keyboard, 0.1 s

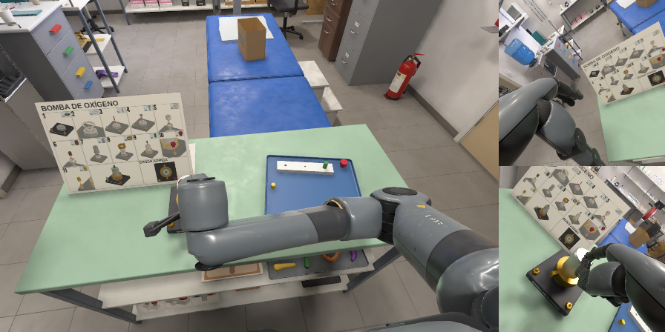R -130 505 285, -3 100 2, -36 -3 93, 0, tips 36 77 95, 30 110 121, 6 40 65, -13 38 59. L -460 224 171, 0 100 -1, 43 -1 -90, 96, tips 17 13 122, 29 -106 123, 6 -107 125, -18 -107 121. Base. Head -8 50. Camera 679, 0 77 64, 100 0 0

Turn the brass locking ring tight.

R> d1 f7 s3 q1 l1
